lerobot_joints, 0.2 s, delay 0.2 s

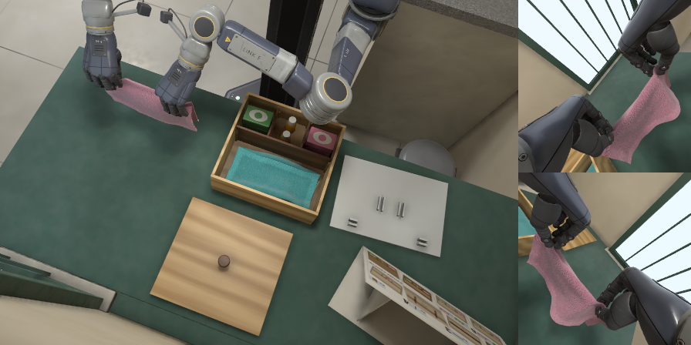R joints 86 99 -69 106 100 -70 6, 447 -327 229, 2 0 -100, 95 30 2, 1, tips 15 31 124, 20 47 124, 6 47 125, -13 47 122, -28 49 109. L joints -11 98 -74 80 59 -92 64, 453 -171 229, 2 0 -100, -93 38 -2, 0, tips 16 -32 124, 20 -46 124, 4 -46 125, -13 -47 122, -28 -49 110. Torso joints 501. Base. Camera 896 139 1130, -36 -6 -93, -32 94 7
{"right_j1.pos": 86.1, "right_j2.pos": 99.0, "right_j3.pos": -68.9, "right_j4.pos": 106.2, "right_j5.pos": 100.4, "right_j6.pos": -69.5, "right_j7.pos": 6.4, "right_grip.pos": 2, "right_thumb_x.pos": 15.1, "right_thumb_y.pos": 30.5, "right_thumb_z.pos": 123.8, "right_index_x.pos": 19.8, "right_index_y.pos": 47.0, "right_index_z.pos": 124.4, "right_middle_x.pos": 5.5, "right_middle_y.pos": 47.1, "right_middle_z.pos": 125.3, "right_ring_x.pos": -12.9, "right_ring_y.pos": 47.4, "right_ring_z.pos": 122.0, "right_little_x.pos": -27.6, "right_little_y.pos": 49.1, "right_little_z.pos": 108.7, "left_j1.pos": -10.6, "left_j2.pos": 98.1, "left_j3.pos": -74.0, "left_j4.pos": 79.7, "left_j5.pos": 59.4, "left_j6.pos": -91.8, "left_j7.pos": 63.8, "left_grip.pos": 0, "left_thumb_x.pos": 15.5, "left_thumb_y.pos": -32.0, "left_thumb_z.pos": 123.6, "left_index_x.pos": 19.8, "left_index_y.pos": -46.4, "left_index_z.pos": 124.2, "left_middle_x.pos": 3.8, "left_middle_y.pos": -45.7, "left_middle_z.pos": 124.9, "left_ring_x.pos": -12.7, "left_ring_y.pos": -47.0, "left_ring_z.pos": 121.8, "left_little_x.pos": -27.8, "left_little_y.pos": -49.1, "left_little_z.pos": 109.6, "t1.pos": 501.4, "forward.pos": 0.0, "left.pos": 0.0, "turn_left.pos": 0.0}

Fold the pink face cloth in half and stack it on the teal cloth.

{"right_j1.pos": 76.5, "right_j2.pos": 102.0, "right_j3.pos": -68.9, "right_j4.pos": 110.3, "right_j5.pos": 95.3, "right_j6.pos": -68.9, "right_j7.pos": 21.0, "right_grip.pos": 0, "right_thumb_x.pos": 18.0, "right_thumb_y.pos": 54.6, "right_thumb_z.pos": 115.4, "right_index_x.pos": 19.4, "right_index_y.pos": 33.3, "right_index_z.pos": 118.4, "right_middle_x.pos": 5.1, "right_middle_y.pos": 40.1, "right_middle_z.pos": 121.4, "right_ring_x.pos": -12.9, "right_ring_y.pos": 48.1, "right_ring_z.pos": 122.0, "right_little_x.pos": -27.5, "right_little_y.pos": 49.2, "right_little_z.pos": 108.7, "left_j1.pos": 2.4, "left_j2.pos": 97.7, "left_j3.pos": -71.0, "left_j4.pos": 90.2, "left_j5.pos": 62.7, "left_j6.pos": -93.0, "left_j7.pos": 61.5, "left_grip.pos": 0, "left_thumb_x.pos": 17.5, "left_thumb_y.pos": -55.9, "left_thumb_z.pos": 114.6, "left_index_x.pos": 19.4, "left_index_y.pos": -33.0, "left_index_z.pos": 118.3, "left_middle_x.pos": 4.7, "left_middle_y.pos": -39.5, "left_middle_z.pos": 121.3, "left_ring_x.pos": -12.6, "left_ring_y.pos": -46.5, "left_ring_z.pos": 121.8, "left_little_x.pos": -27.8, "left_little_y.pos": -49.8, "left_little_z.pos": 109.6, "t1.pos": 503.7, "forward.pos": -0.1, "left.pos": 0.0, "turn_left.pos": 0.0}
